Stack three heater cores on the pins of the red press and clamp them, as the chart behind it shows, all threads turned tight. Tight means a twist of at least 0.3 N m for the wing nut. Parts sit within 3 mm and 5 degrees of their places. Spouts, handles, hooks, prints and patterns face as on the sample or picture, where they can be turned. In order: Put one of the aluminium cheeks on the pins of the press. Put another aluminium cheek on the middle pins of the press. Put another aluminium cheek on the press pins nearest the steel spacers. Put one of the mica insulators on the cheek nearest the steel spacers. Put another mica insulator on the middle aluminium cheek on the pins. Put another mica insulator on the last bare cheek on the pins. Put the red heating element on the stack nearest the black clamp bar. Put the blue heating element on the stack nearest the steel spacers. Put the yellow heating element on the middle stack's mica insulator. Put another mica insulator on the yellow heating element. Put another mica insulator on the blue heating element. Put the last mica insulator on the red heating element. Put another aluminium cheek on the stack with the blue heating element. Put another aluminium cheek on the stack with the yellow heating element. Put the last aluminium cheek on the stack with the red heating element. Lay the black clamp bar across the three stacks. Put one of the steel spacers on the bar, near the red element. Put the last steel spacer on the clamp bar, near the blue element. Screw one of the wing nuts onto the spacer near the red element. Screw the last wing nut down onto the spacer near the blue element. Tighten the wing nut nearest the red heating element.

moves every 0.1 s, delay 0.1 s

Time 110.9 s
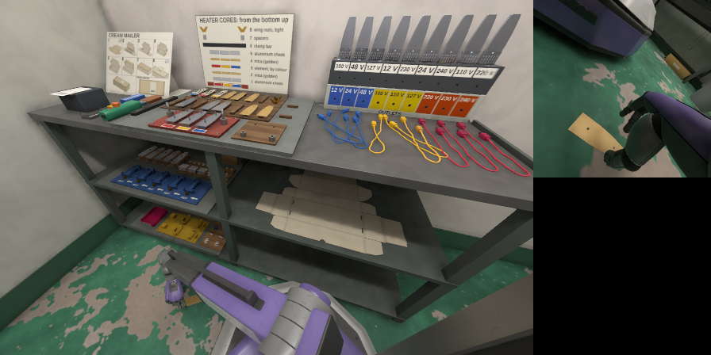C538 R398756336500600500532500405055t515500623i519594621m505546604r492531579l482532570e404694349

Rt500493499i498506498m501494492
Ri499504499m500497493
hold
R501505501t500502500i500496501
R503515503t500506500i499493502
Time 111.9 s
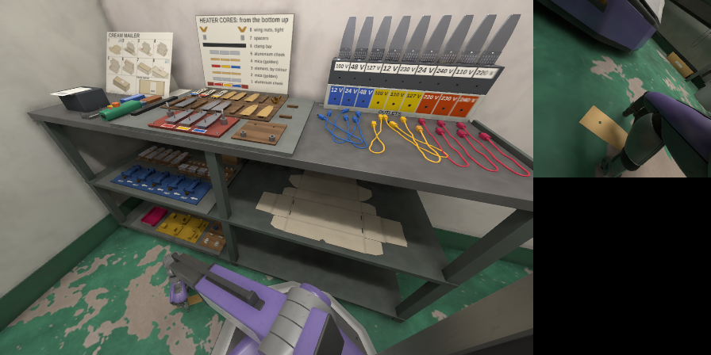C538 R399767338500600500532500405046t515503622i515591622m506537587r492531579l482532570e405704351

R501507499499500500500t500509489i501491486
Rt501507493i501497493
Rt500502498i500501500
Rt500505499i500497500m500499499r500500498l501500499
Rt500502499i500498498m501500500r500500499l500500501
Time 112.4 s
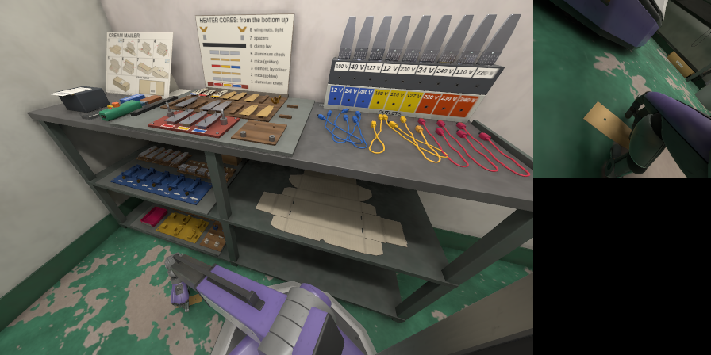C538 R400770338500600500532500405029t516515608i516581608m506537587r492531578l482532570e405706351

Rt500501500i500498500l500500501
Rt501505499i501495498m500499497r500499497l501500498
R500501500t501501499i500500499m499500500r499500500l500500501
R500503500t500502499i500499499l500500501
R500504500t500499500i500503500
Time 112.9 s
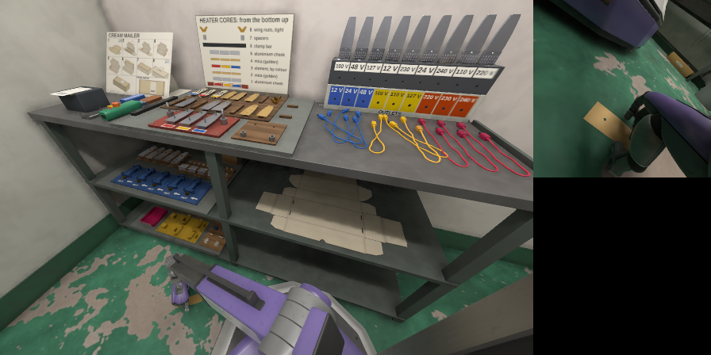C538 R400770338500600500532500405022t516519607i516577605m506536586r491531578l482532570e405707351

R500504499t500499500m500500501
hold
hold
R500501500t500499500
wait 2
Rt500503499i500496500
Rt500504499i500495500
Ri501495500
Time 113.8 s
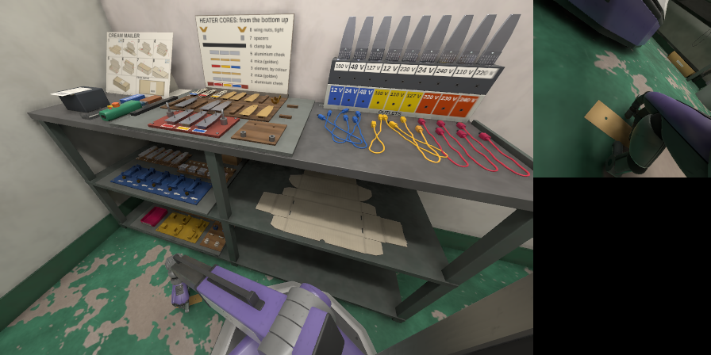C538 R400771338500600500532500405023t516519606i516578606m506536587r491531578l481532570e405708351

Rt501504499i501495500
Ri501495500
Rt501503499i500495500
Rt500503500i500495500
Ri500495500
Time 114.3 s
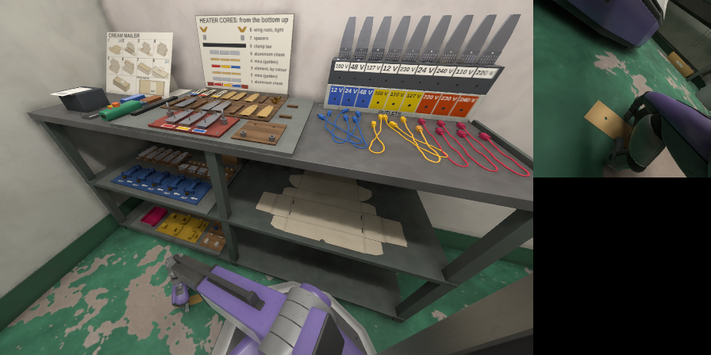C538 R400771338500600499532499405014t517525604i517573606m506536587r491531578l481532570e405708351

Rt500502500i500495500
Ri501494499
Rt501502499
Ri501495500
Rt500502500i500495500
Rt500502500
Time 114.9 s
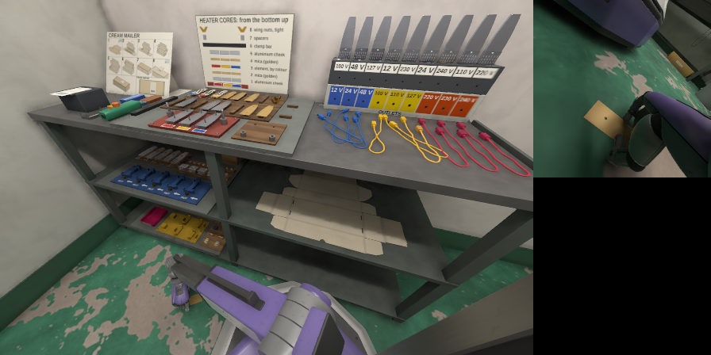C538 R400771338500600499532499405009t518529604i518568605m506536586r491531578l481532570e405708351

Rt500502500i501495499
Rt500502500i501495499
Rt500502500i501495499
Rt500503500i501495499
Ri500495499
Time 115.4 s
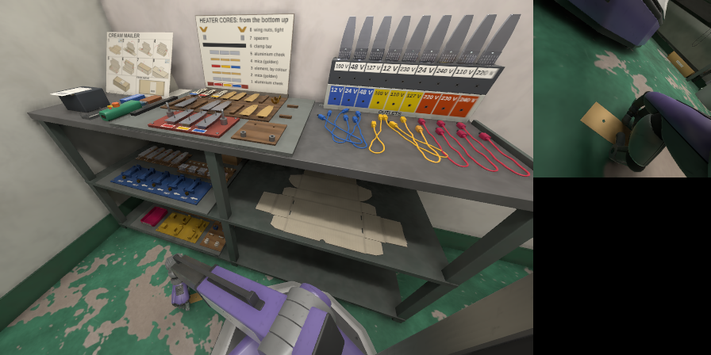C538 R400771338500600500532500405001t518533604i519561604m506536586r491531578l481532570e405708351

Rt500503500i500501500
Rt500503500
Rt500503500
Rt500503500
Rt500503500
hold
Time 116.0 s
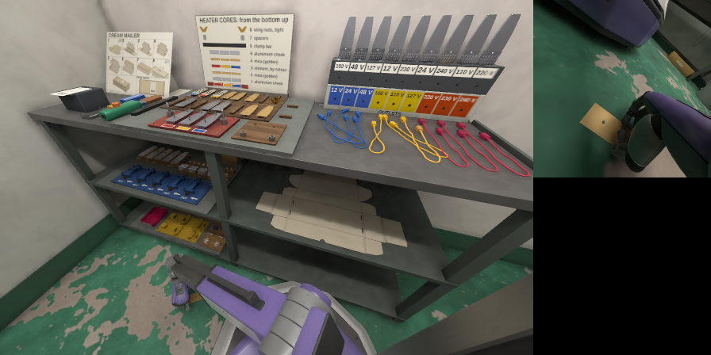C538 R400771338500600500532500405000t517538604i519562604m506536587r491531578l481532570e405708351

Rt500502500
hold
Rt500502500
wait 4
Rt500501500
hold
Rt500497500i500499500
Rt500499499i500497499m500499497r501499497l501500498
Rm501498496r501499496l502499496
Rt500501499i500497499m501498496r501499496
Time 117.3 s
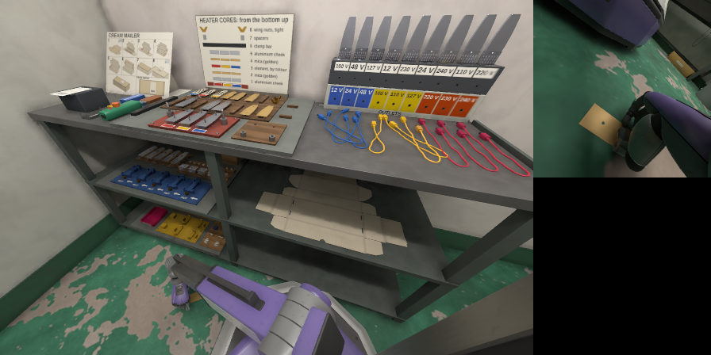C538 R400772338500600500532500405000t517540603i519560604m506535584r492531576l482531568e405708351

Rt500502499m500498496r500499496l502499496
Rt500500501i500498500m499502504r499501503l500501504
Rt500501502i501496500l499502505
hold
Rt500502501i500498500
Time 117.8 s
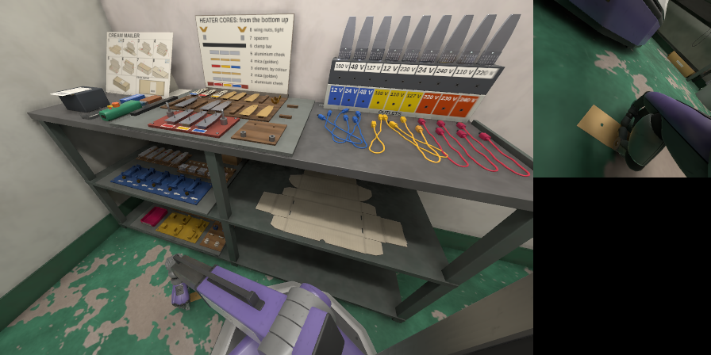C538 R400771338500600500532500405000t518541604i519556604m506536586r491531578l482532570e405708351

R500499500t500494500i499504500
R500498500t500488501i499508501
R500497501t500483500i499510501
R500497502i498510502
R500498503499499500500t499492501i498509501
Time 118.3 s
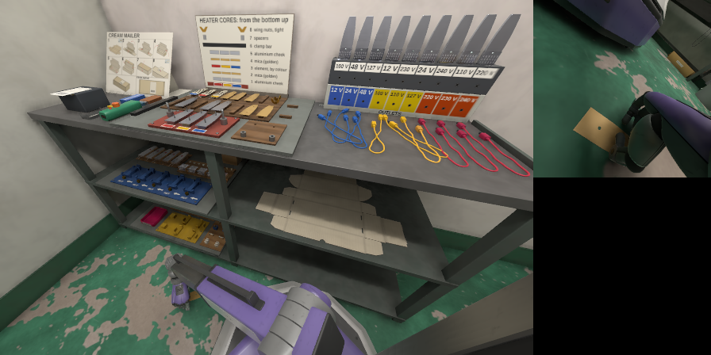C538 R400771338500600500532500405007t517528604i518564605m506536587r491531579l482532570e405707351

R500498503498499499500t500497500
R500498503
R500498503499499500500
R500499503499499500500
R500499504498499500500
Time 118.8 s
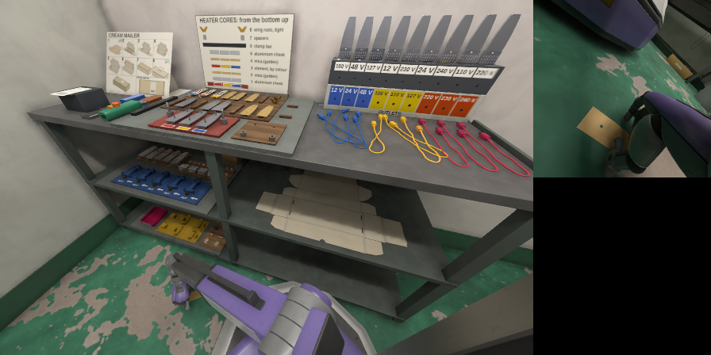C538 R400770339501600497533497406015t517524604i517572606m506536587r491531579l482532570e404708353

R500499504
R500498503499499499500
R500499502499499499500
R500500501
R500501501
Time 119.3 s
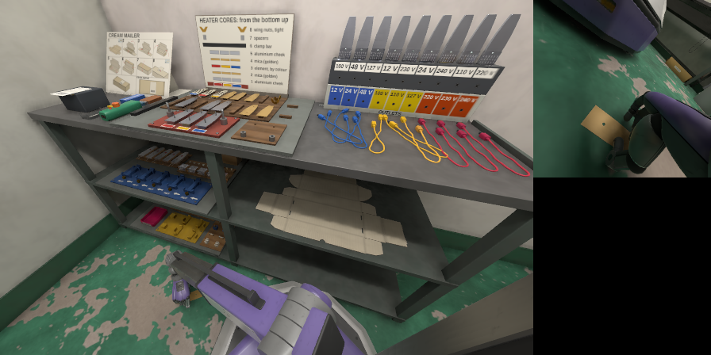C538 R400770341502600495534495406015t518524604i517572606m506536587r491531579l482532570e403708355

R500502500
R500502500
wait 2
R500498500t499499501
R500496501
R499496503
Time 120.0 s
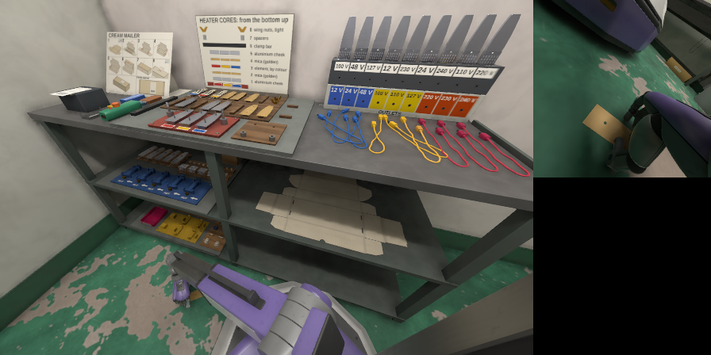C538 R400771341502600495534495406016t517523604i517572606m506536587r491531579l482532570e403709356

R498497505
R498500505
R499502504
R500503502
R500503501
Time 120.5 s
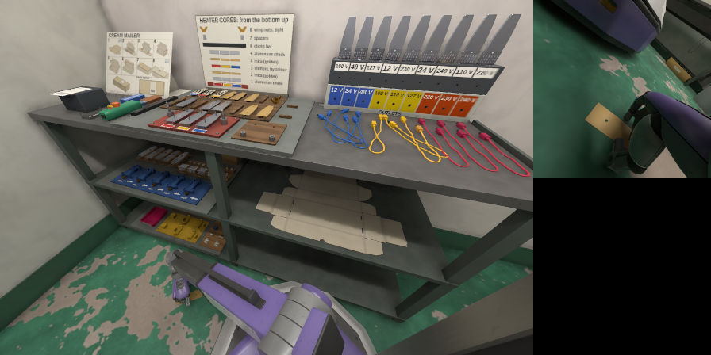C538 R399771343502600495534495406016t517523604i517572606m506536587r491531579l482532570e402709357

hold
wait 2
R501500499t501499501
R501500498500499500500
R502501497
R502501496t501500500
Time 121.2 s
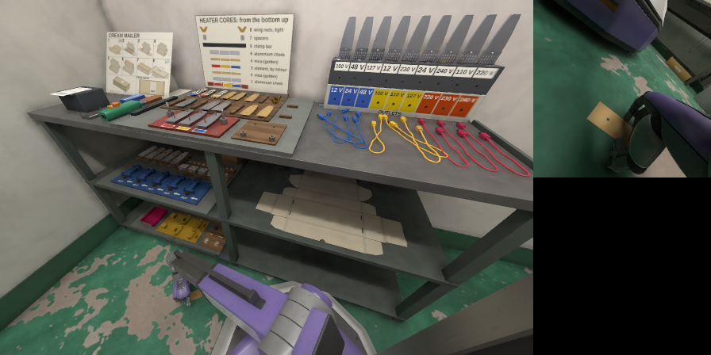C538 R399771343502600495535495406016t517523604i517572606m506536587r491531579l482532570e402709357

R503501496501500501500
hold
R502501498
Ri500501500
hold
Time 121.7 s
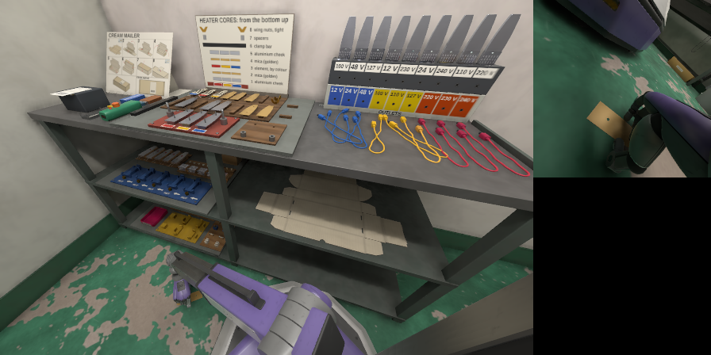C538 R400771342501600497535497406016t517523604i517572605m506536587r491531579l482532570e403709355

Rt501501500
hold
R500501499499500499500
R500501499498500499500
Rt500501500i500499500
R501501500t499503500i500497499m501499497r500499497l501500498
Rm501498496r501499496l501499496
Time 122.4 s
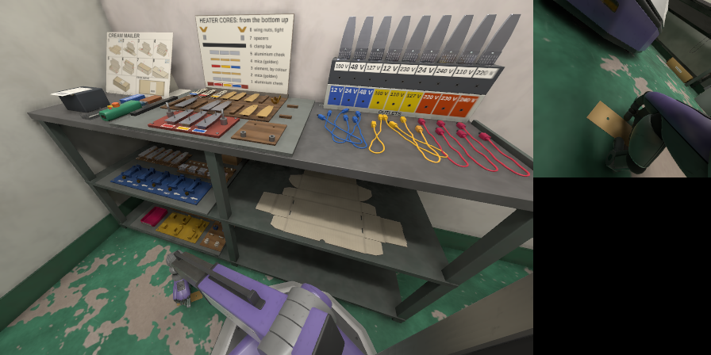C538 R400771341502600495535495406015t517524604i517571605m506536586r491531578l482532570e403709356

Rt500503500i500497499m500498496r501499496
Rm500499496r500499496l501499497
Rm500499496r500499496l501500498
Rr500499496l501500498
Ri500498500m500500498
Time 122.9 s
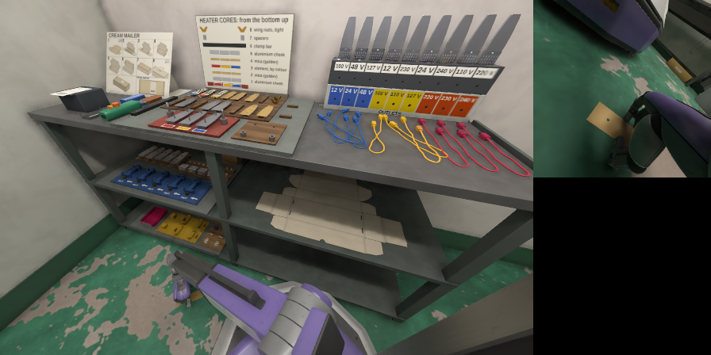C538 R400771341502600495535495407011t517526603i517569604m507534580r492530573l482531565e403709356

Rt500501500
Ri500499500
R500500499501500501500t500500501m500500501r500501500l500500502
R500500499504500502500m500500503r500501501
R501499499506499502500m500501503r500501502l500501503
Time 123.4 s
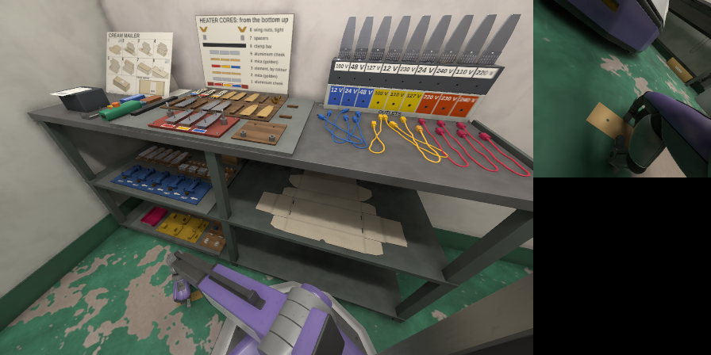C538 R400771341501600497535497406009t517527603i517569605m507534580r492530572l482531565e404709355

R501499500506500502500m500501503
R500499500i500501500r499500502l500501503
R500499500501500501500t501498500i500502501m500501503r499501503
Rm500501503l500501502
Rt500499500m500501503r500500502l500501502
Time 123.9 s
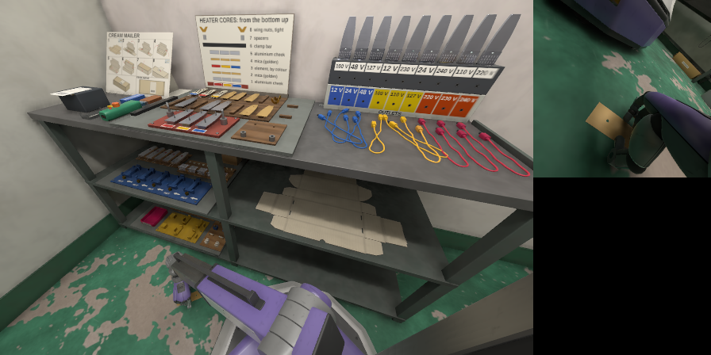C538 R400771341499600502536502407012t517525604i518569605m507535585r491531577l482532568e405707353

Ri499502501m500501503
R500499500499499500500r500500501
R500499501497497499500
R500498501497496498500t500497501i499506501
R500498501498497499500l500500501
Ri500502500
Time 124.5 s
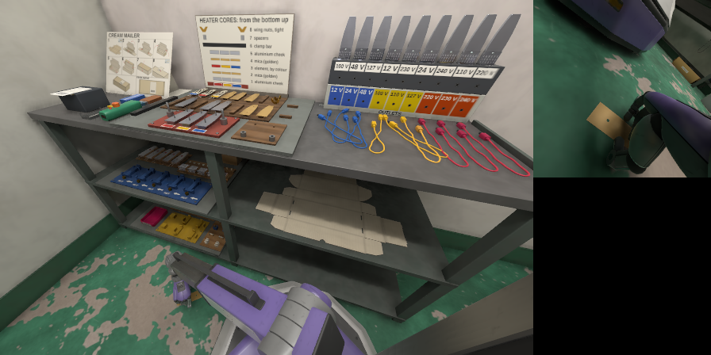C538 R400771341501600499539499408017t517523605i517574606m507536587r491531578l482533569e403708354

Rt500499500
hold
Rl501500501
R500500500
R500501500
hold
R500501500
R499501500
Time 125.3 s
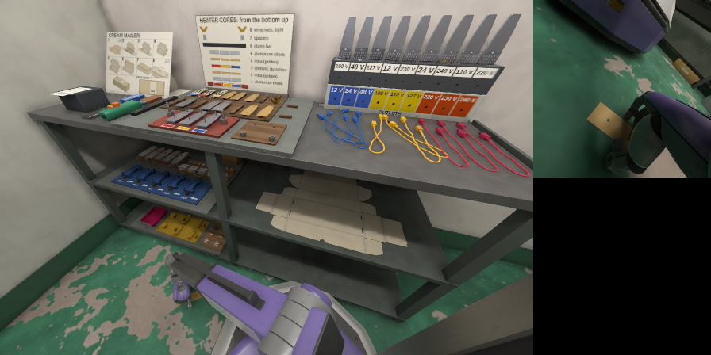C538 R400771341501600499539498408018t517522604i517574605m507536587r491532579l482532570e403708354

R499501502
R498501503
R498501504
hold
R499501503i500497499
Rt499499500
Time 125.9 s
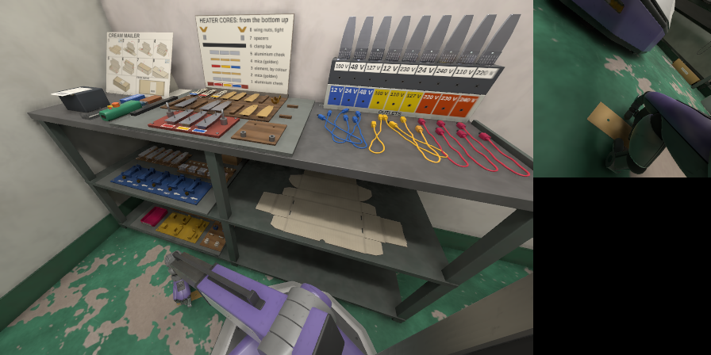C538 R400771342501600498540498408019t517522604i517576606m507536587r491532579l482532570e402708355

hold
R500501500
Rt500498501i500500501
hold
Ri500501501
hold
hold
Rt501499500
Ri499502500
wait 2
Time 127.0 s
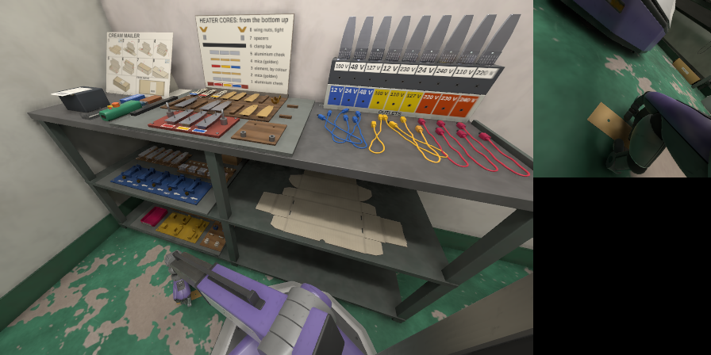C538 R399771343500600499539499408018t516522604i517574605m507536587r491532579l482532570e402708355

Rt501498501
hold
hold
hold
Ri500499500
hold
hold
hold
Rt501499500
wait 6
Rt500499500
hold
hold
hold
hold
hold
Rt499499500
hold
hold
hold
R500501499499500500500t501500500
R500502499498501499500i500499500
Rt501504499i501496499m500500498r500499498l500500499
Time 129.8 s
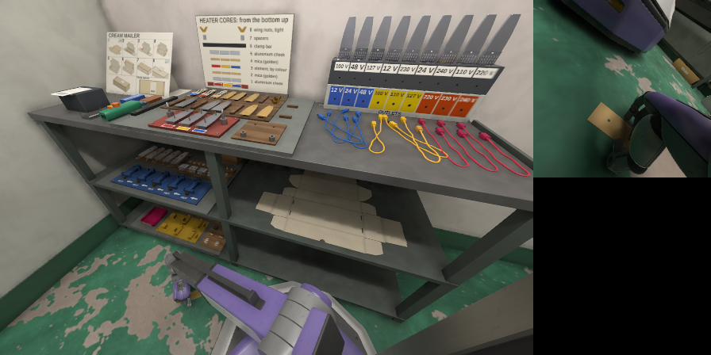C538 R399771343501600498539498408017t517523604i517573605m507536587r491532579l482532570e402709355

Rt501508498i501492497m500498496r500499496l501499496
Rt501510497i502489496m500498496
R501501499t501507499i501494498m500498496r500499496l502500496
Rt500500501i500499501m500498496r500499496l502500496
Rt500496502i499503502m500498496r500499496l501499496
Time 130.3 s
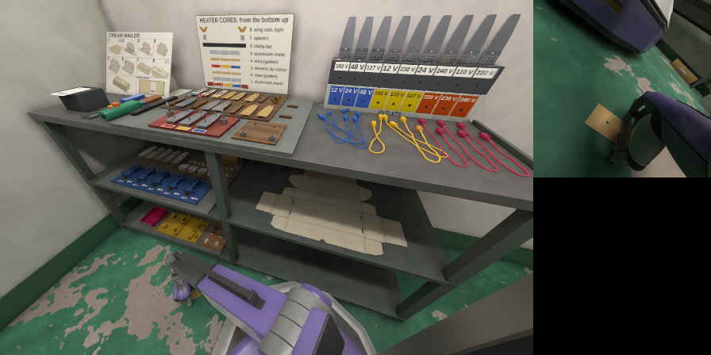C538 R400772342501600497539497408003t517531602i518565602m507534582r491530574l483532565e402709356

Rt500492503i499507503m499503505r500501503l499500503
R500499500500499500500t500492503r500501503
Rt500492502i499505501r500501503
Rt500494502r500501502l500501502
Ri499500500m500500501l500501502
